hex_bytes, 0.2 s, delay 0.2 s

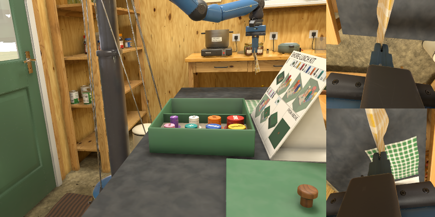R 469 112 1439, 0 100 0, 95 0 -32, 2. L 521 111 1603, -1 100 0, -95 0 32, 2. Base. Camera 357, -1 27 96, 100 5 0

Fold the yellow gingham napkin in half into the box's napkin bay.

7E661A84A8077F18E3F7A81594183E8077FE8E0F7A800800800
